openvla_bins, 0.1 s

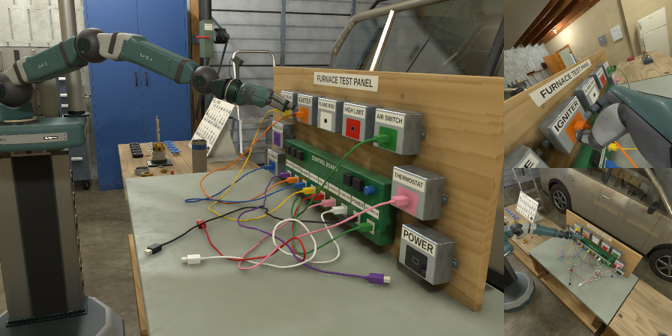R 98 -161 1162, 85 31 43, 38 21 -90, 14, tips 15 29 123, 15 72 126, 6 44 66. Base. Camera 395, 0 -97 -24

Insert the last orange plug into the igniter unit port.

113 124 124 126 131 130 52 128 128 128 128 125 128 128 128 131 128 128 128
